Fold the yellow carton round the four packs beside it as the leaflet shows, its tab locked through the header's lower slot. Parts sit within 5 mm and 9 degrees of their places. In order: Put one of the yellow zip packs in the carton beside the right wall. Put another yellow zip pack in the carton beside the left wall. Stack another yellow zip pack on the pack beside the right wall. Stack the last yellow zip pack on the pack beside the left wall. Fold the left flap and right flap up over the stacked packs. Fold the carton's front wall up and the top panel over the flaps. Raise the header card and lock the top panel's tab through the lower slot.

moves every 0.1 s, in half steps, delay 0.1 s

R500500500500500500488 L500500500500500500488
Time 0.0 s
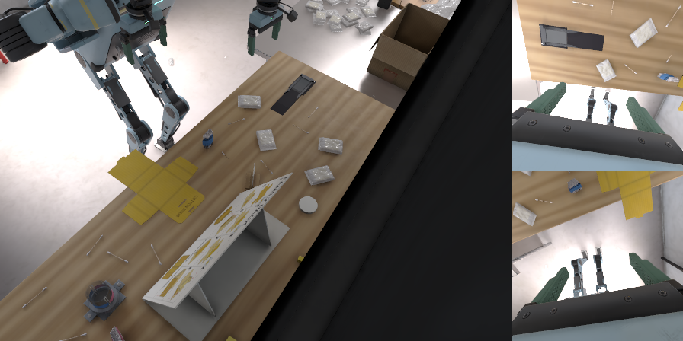C555 R436688480499600501434500425110e370652445 L523700516501600500434501425110e519657592

R504504504500502500500 L504506496500504500500
R507510512500504500500 L510514493500510500500
R522530531500512500500 L525536479500524500500
R541552556500522500500 L548564461500544500500
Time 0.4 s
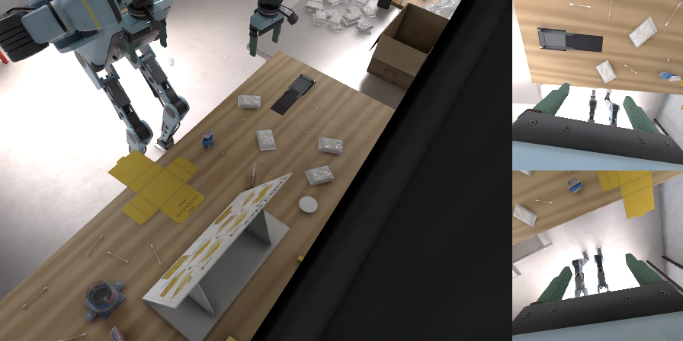C555 R438691484499600500431500428098e373652446 L525703514501600500428501431098e519660590

R556570577500530500500 L565590448500560502500
R563580588500534500500e597508522 L574602440498570502500e492564431
R559578586500534498500e599516526 L569596444498568500500e482560429
R554572579500530498500e590512533 L557580453498556498500e478554433
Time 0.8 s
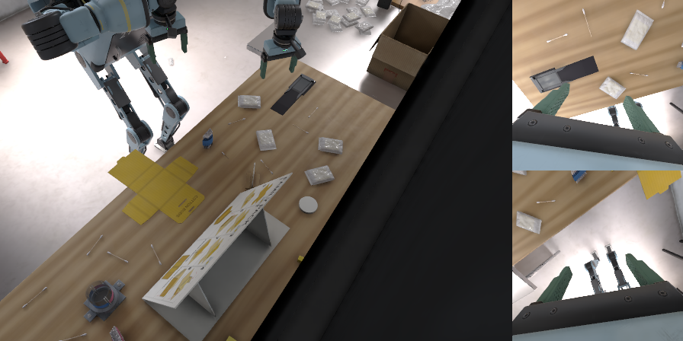C555 R450707502499600500416499446098e393654451 L540724502499600500404499473098e517673575

R552568575500528498500e584506541 L548568461498546498500e470550434
R557572581502532498500e591512551 L536548472498534498500
R561578588502534498500e597520562 L521526483498520498500
R561578586500534498500e592520569 L510510493
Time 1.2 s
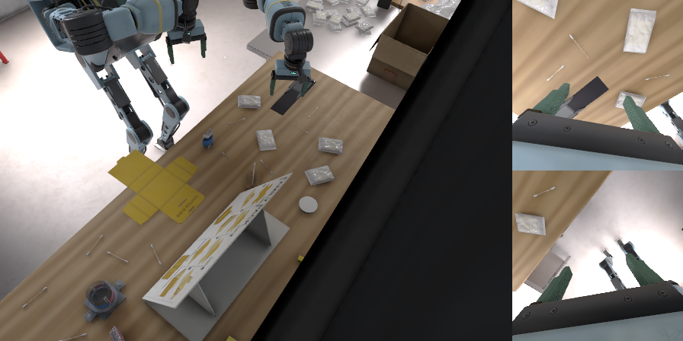C555 R462724520499600500405499468098e413656462 L548734496500600500400500499098e512682564

R554568575500530498500 L502502498500502500500
R537546552500520498500 L500500498
R520524527500510498500
R508508508
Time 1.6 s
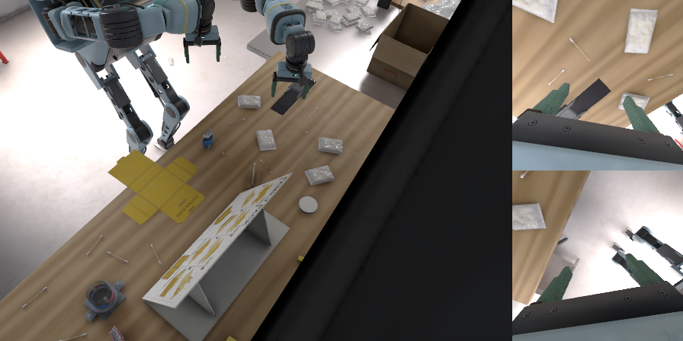C555 R471734532500600500401500483098e425660473 L548735496500600500400500500098e511682563

hold
hold
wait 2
B503502499
B511507495
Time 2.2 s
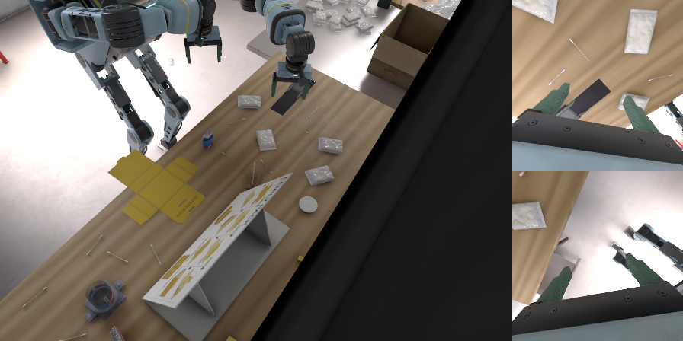C555 R471735532500600500401500483098e425660473 L548735496500600500400500500098e511682563

L502502500 B522514490
B533521485
B542526481
B548529478
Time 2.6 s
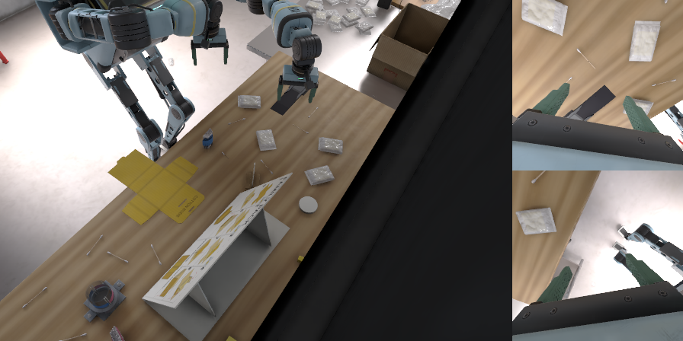C555 R482734528501600500401501487098e436660469 L558734488500600500400500503098e526682555

B550530477
B550531477
R500502500 B547529478
B541525481
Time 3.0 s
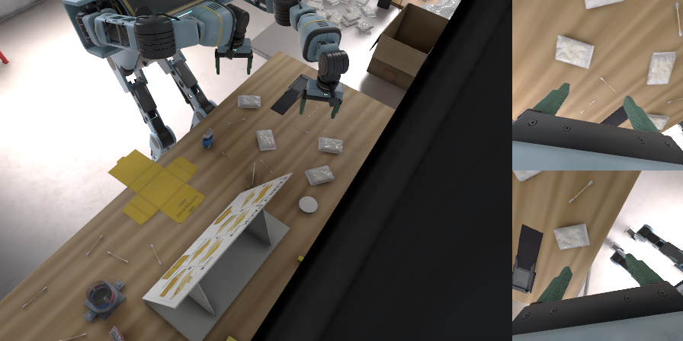C555 R503735516500600500400500494098e453660461 L577735472500600500401500510098e549682541

B532520485
R496498500500502500500 B522514490
B510506495
hold
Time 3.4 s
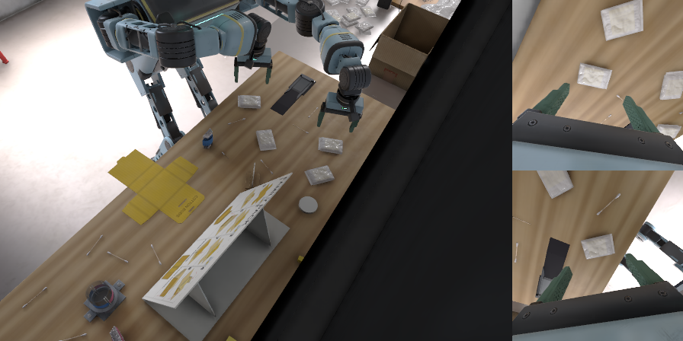C555 R516735509500600500400500499098e462660457 L588735462499600500401499514098e560682534

hold
R496498502
hold
hold
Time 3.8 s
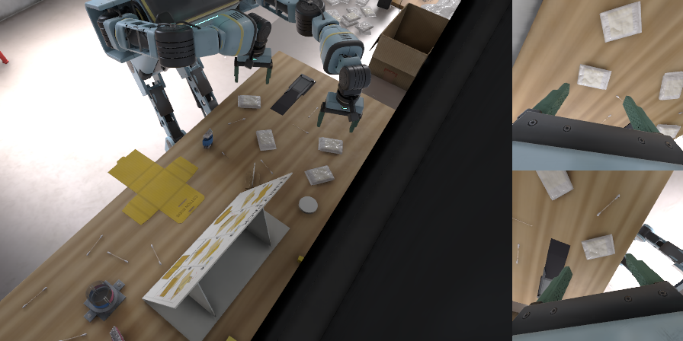C555 R515735509500600500400500499098e461660457 L586735462500600500401500514098e559682534

hold
hold
R498510500 L502508500
R498524500 L506524500
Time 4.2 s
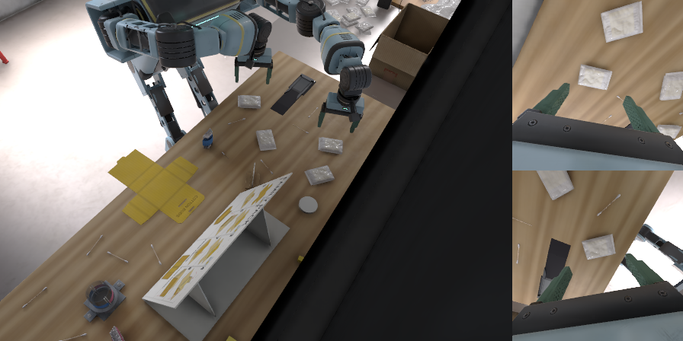C555 R515735509500600500400500499098e461661457 L587735462500600500401500514098e560682534

R498556498 L510554499
R498584498500498500497 L512578499500500500497
R498594500 L508590498
R498588500500500500497e518544501 L504584498500500500497
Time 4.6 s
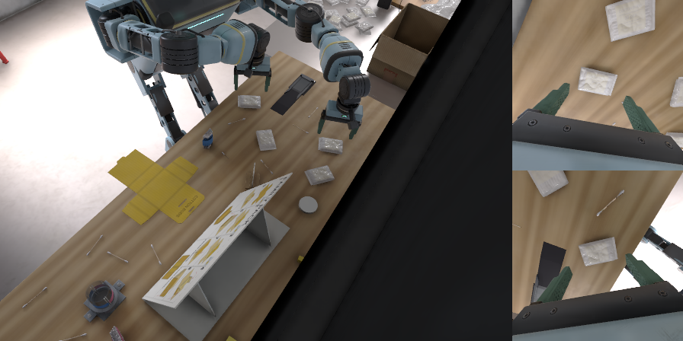C555 R515749509500600500400500498095e465669456 L589748462500600500401500514095e559691532

R500562500e512526503 L500558500
R500532500500500500497 L500530500500500498497
R500512500 L500512500
R500504500500500498497 L500504500500500500497
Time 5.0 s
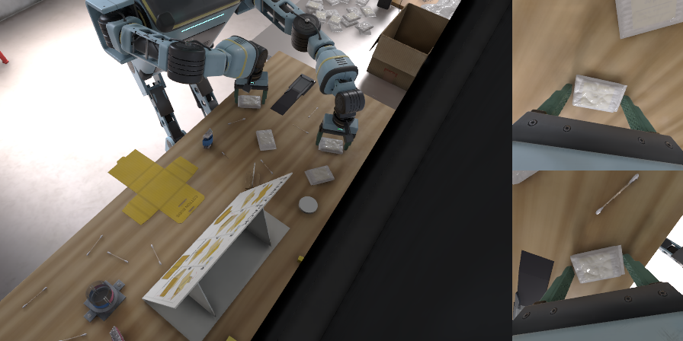C555 R514760509500600500400500498090e467673457 L589759462500600500401500514090e557696531

L500502500
R500500500500500500497 L500502500500500500497
hold
R500500500500500500497 L500500500500500500497
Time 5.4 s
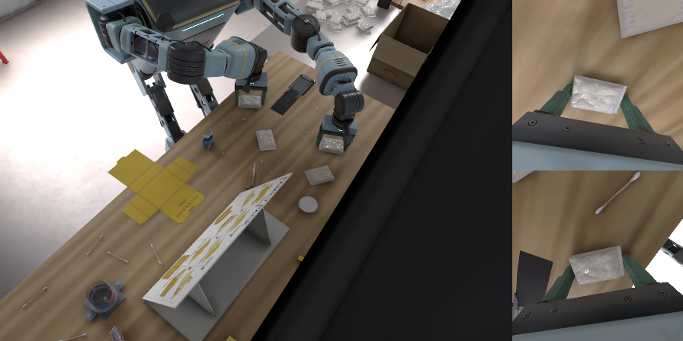C555 R514761509500600500400500498085e467673457 L589759462500600500401500514085e557696531

hold
R500500500500500500497 L500500500500500500497
hold
R500492500 L500492500
R500478500500500500497 L500478500500500500497
R500448500 L500448500
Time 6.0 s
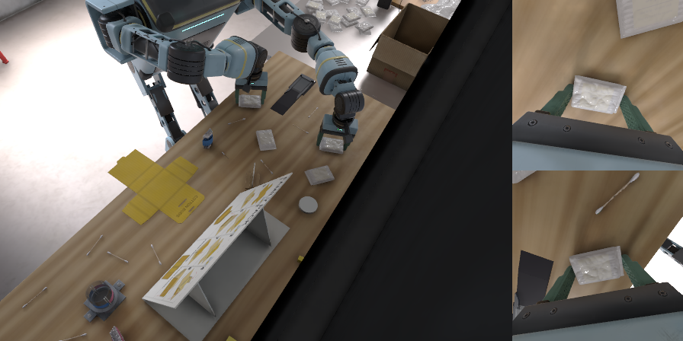C555 R515758509500600500400500498083e466672457 L589757462500600500401500514083e558695532

R498422500 L500420500
R494406496500504500500 L502406500
R489408487500514500500 L500412500e494450502
R474432462500540500500e451452479 L500438500
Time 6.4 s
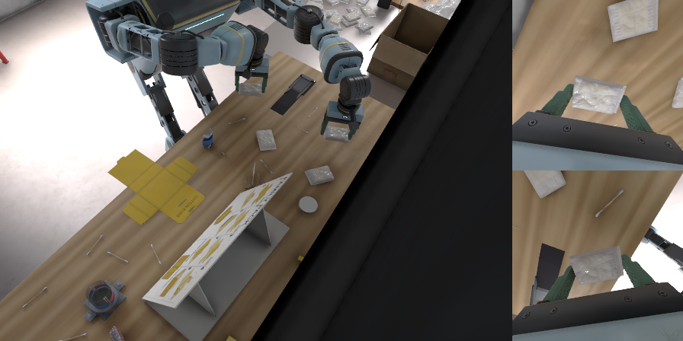C555 R513740508501600500400501503083e461663455 L589739462500600500401500514083e558685532

R457462437502564500500e432460464 L500468500
R445484417502584500500e418472455 L500490500
R437494406500594500500e408476455
R433500404500600500500e402480458 L500500500
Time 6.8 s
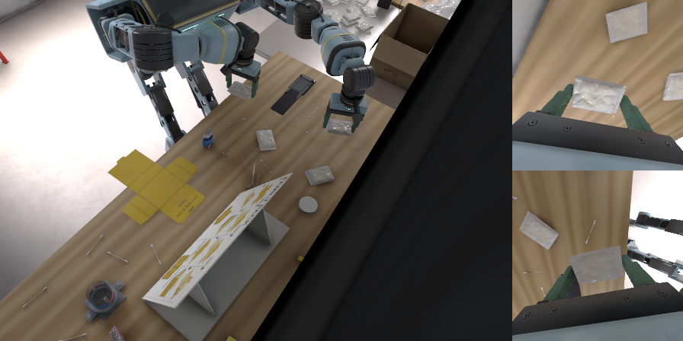C555 R502734491501600500419500559083e443655446 L589734462500600500401500514083e557683532

R433500406502600500500e400486464
R433500406502598500500e398506462
R435500404500598500500e400522464
R433500404500600502500e396536466
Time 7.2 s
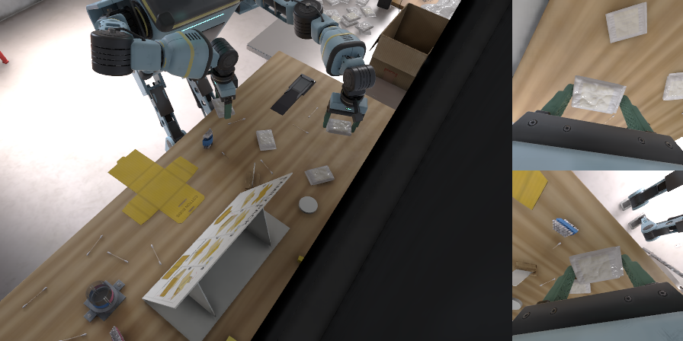C555 R487734469501600500482500598083e420656437 L589734462500600500401500514083e557683532

R433500404500600500500e397536476
R435500404500600500500e399542482
R435500402500600500500e404540491
R435500404500600500500e412534499
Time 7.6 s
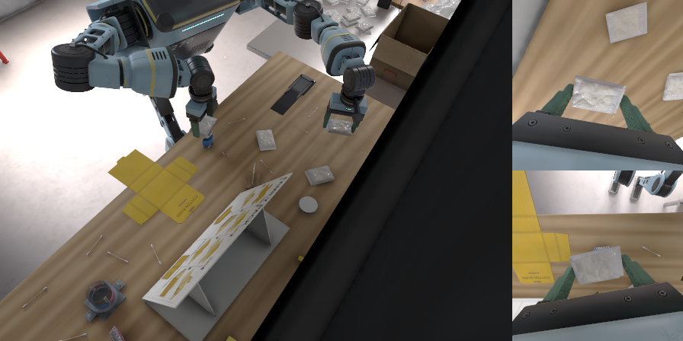C555 R473735448501600500555499584083e398665433 L589734462500600500401500514083e557683532

R435500404500600500500e420538503
R433500404502600502500
R433500404502598500500
R435498402500598500500
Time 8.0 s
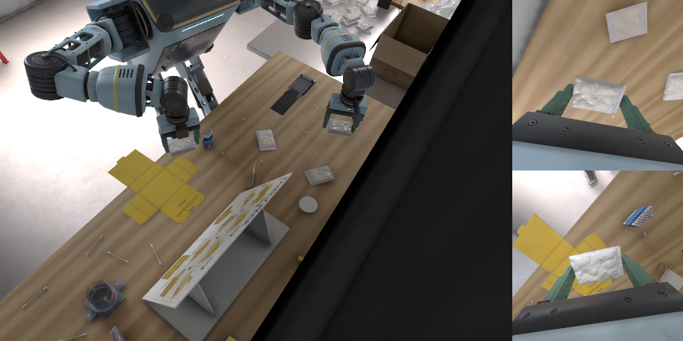C555 R458735427501600501598499522083e381673435 L589734462500600500401500514083e557683532

R437500404500598500500
R439500410500592502500
R446500423500580502500
R465500448500554500500
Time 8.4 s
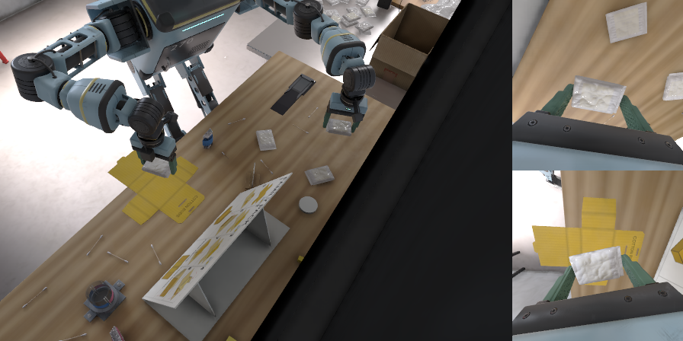C555 R445735407500600501589500455083e373676437 L589734462500600500401500514083e557683532

R482500473498528500500
R495500490498510500500
hold
hold
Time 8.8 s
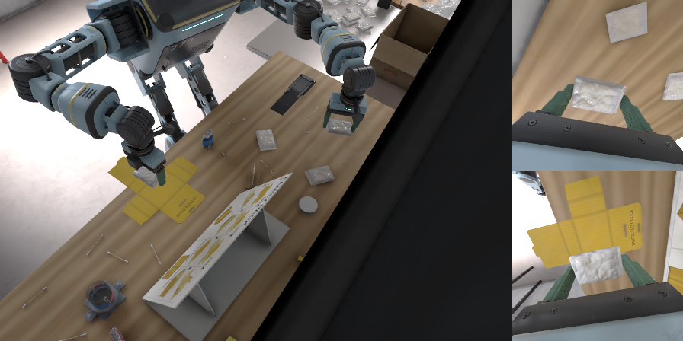C555 R442735404500600500583500444083e372677437 L589734462500600500401500514083e557683532

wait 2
R500506500
R500518500
R498542500500502500500
R498566500
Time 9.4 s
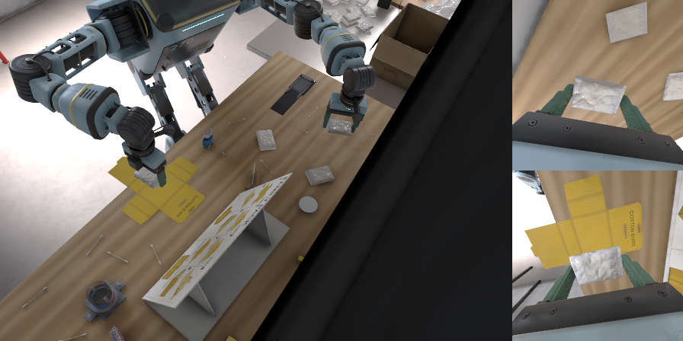C555 R442737404500600500583500444083e372678437 L589734462500600500401500514083e557683532

R500580498500502500500
R500580500
R500568500
R500552500
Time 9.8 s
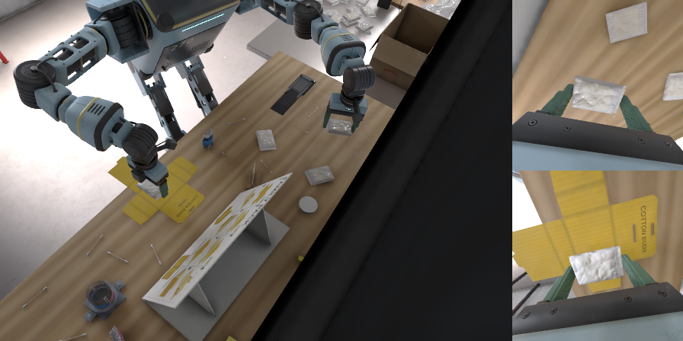C555 R442755404500600500582500443083e373684436 L589734462500600500401500514083e557683532

R500530500
R500514500
R500506500
R500502500500502500515
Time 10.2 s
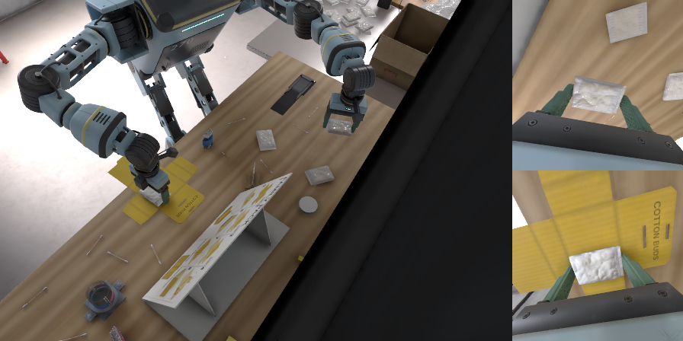C555 R442760404500600500582500443083e374685436 L589734462500600500401500514083e557683532

hold
R500502498
hold
R500500500
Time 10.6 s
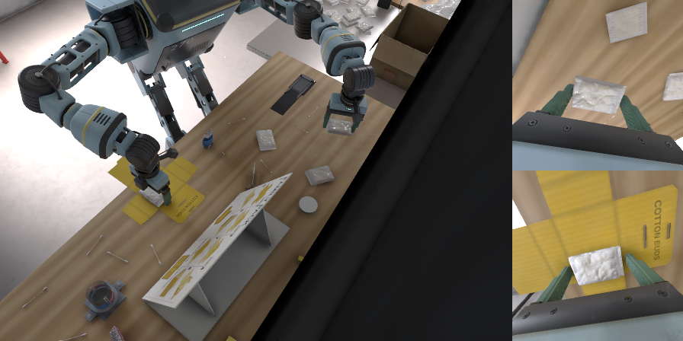C555 R442761404500600500581500442098e374685435 L589734462500600500401500514083e557683532

hold
hold
R500492500
R502478502500498500500
R508448506500490500500e498478504
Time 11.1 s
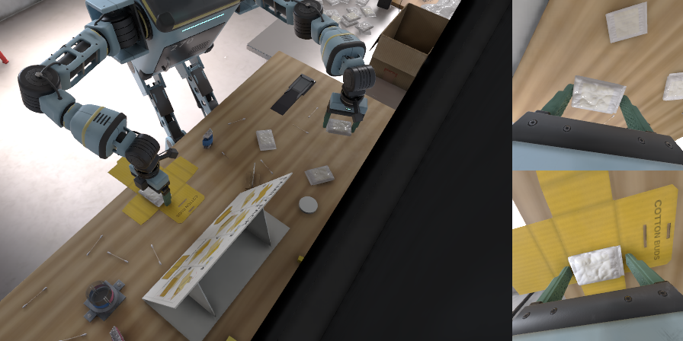C555 R442760404500600500582500442098e374684436 L589734462500600500401500514083e557683532

R515422513500478500500
R533406522500458500500
R548406535500440500500
R565422546500430500500
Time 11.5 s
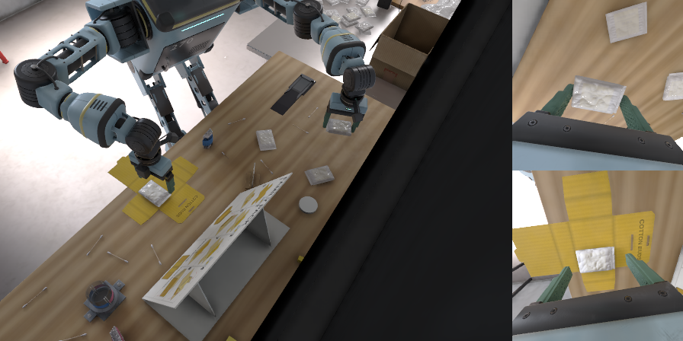C555 R447742407501600500593499463098e376678436 L589734462500600500401500514083e557683532

R581448557500426502500e561466485
R593474563498424502500e575468484
R600494568498424500500e585478485
R604504572500424500500e595484487
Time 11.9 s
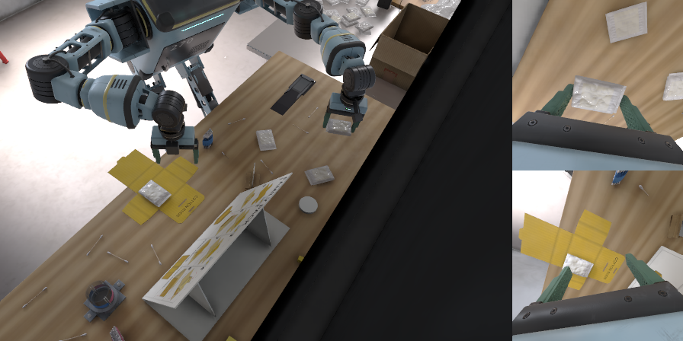C555 R466732420500600500598500519098e392672432 L589734462500600500401500514083e557683532

R606504572500424500500e599490492
R604504572500426500500e604494498
R606502572500426500500e608492506
R606502570500424500500
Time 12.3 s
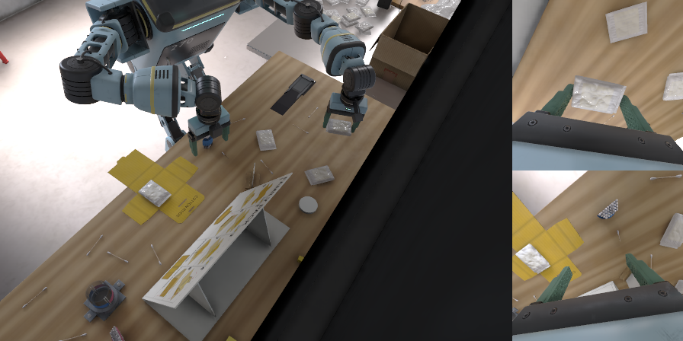C555 R489733436500600500572500570098e415669432 L589734462500600500401500514083e557683532

R606502570500424500500
R604504572500424500500
R604504572500426498500
R596504566500430498500e596508542
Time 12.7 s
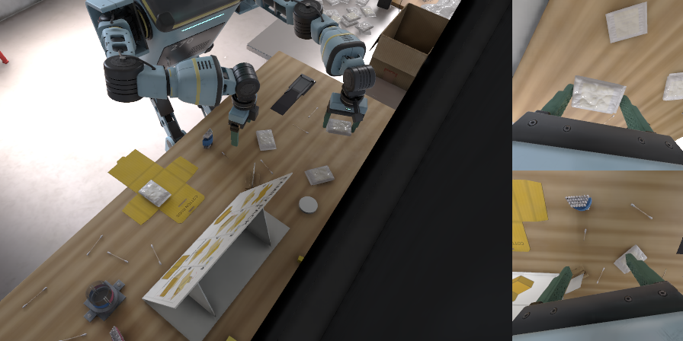C555 R513734452499600500521500598098e440672438 L589734462500600500401500514083e557683532

R583502557498440498500
R558500537498460498500
R531500520500478500500
R510502507500490500500
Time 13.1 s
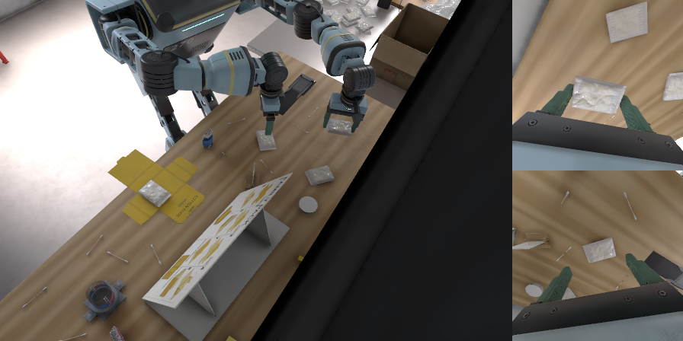C555 R528734463500600500483500599098e454673446 L589734462500600500401500514083e557683532

hold
R500500498
hold
L500500500
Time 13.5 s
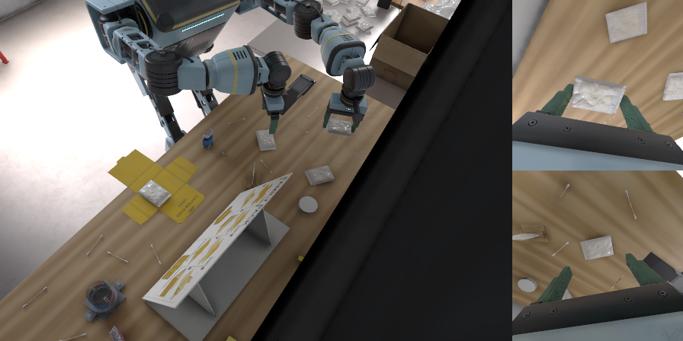C555 R529735464500600500480500598098e454673446 L589734462500600500401500514083e557683532

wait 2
R500510500
R500524500
R502556498
R504586498500500500497
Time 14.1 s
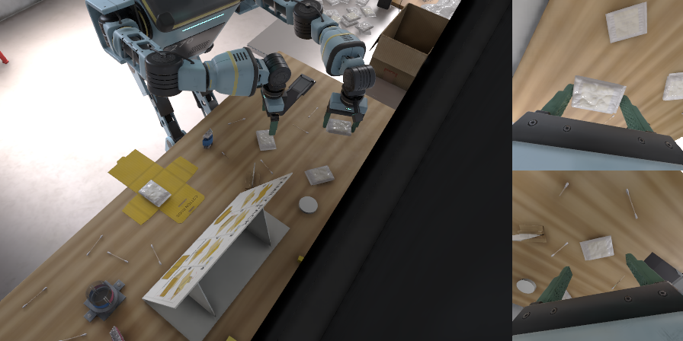C555 R529738463500600500480500598098e454676445 L589734462500600500401500514083e557683532

R502598498
R502590498500500498497
R500562500500500498497
R500532500
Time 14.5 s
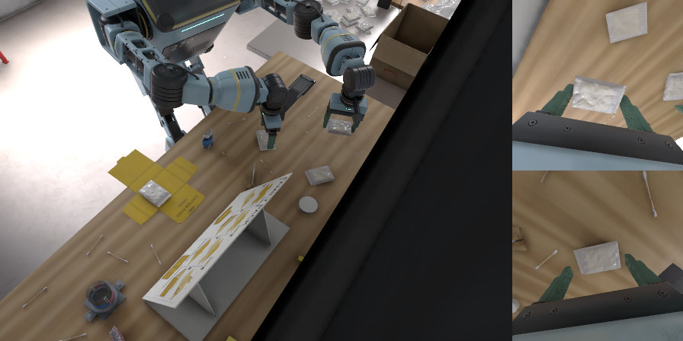C555 R529758463500600500480500598092e456686445 L589734462500600500401500514083e557683532

R500512500500500500497
hold
R502502500500500500497
hold
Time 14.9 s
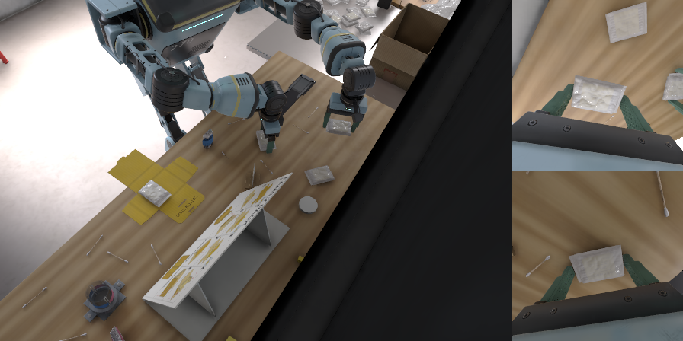C555 R529761463500600500480500598086e456687445 L589734462500600500401500514083e557683532

R500500500500500500497
hold
R500500500500500500497
R500500500
R500498500500500500497 L500500500500502500500
R500492500 L496500504500508500500
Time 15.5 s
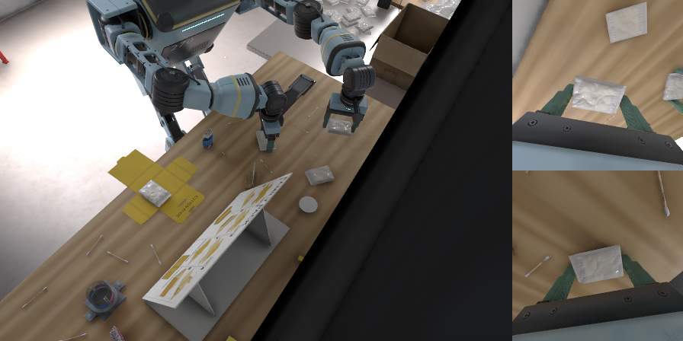C555 R530761463500600500480500598084e456687445 L589734462500600500401500514083e557683532

R500482500 L489498509500518500500
R500462500 L477496521498536500500
R498442502500500500497e494462500 L466496530498552500500
R498428502 L460496538498566500500
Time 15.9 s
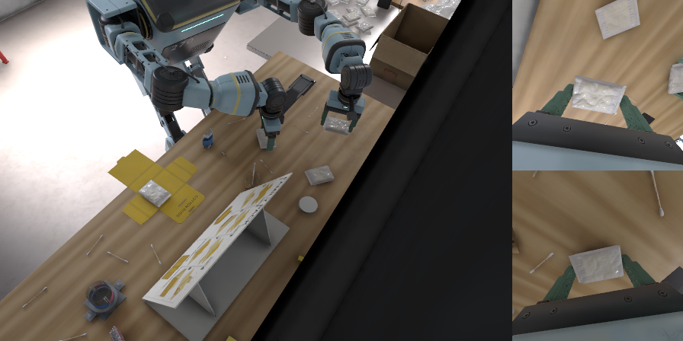C555 R530755463500600500480500598083e455683445 L585734465500600500406500534083e566681541

R496416502 L447496545500582500500e543484561
R480418505 L441496553500594500500e539486558
R451434511 L437496554500598500500
R425460520 L437496554500596502500
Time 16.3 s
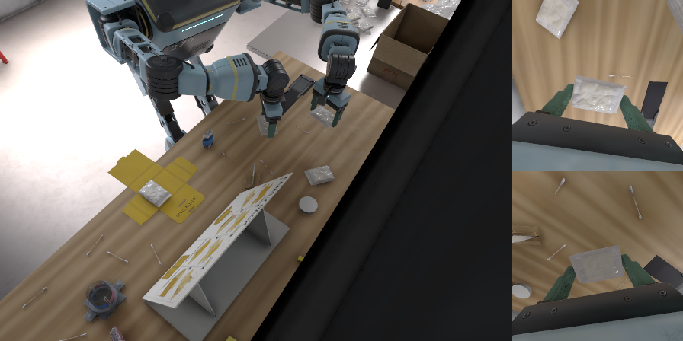C555 R527737464501600500480500598083e450673443 L574734475501600500445501584083e574678554

R400480524e463488480 L437498554500598502500e522494543
R388492528e416482467 L439496553500598500500e520488539
R382496529 L439496555500596500500e514496533
R386496530 L439496553500596500500e514502533
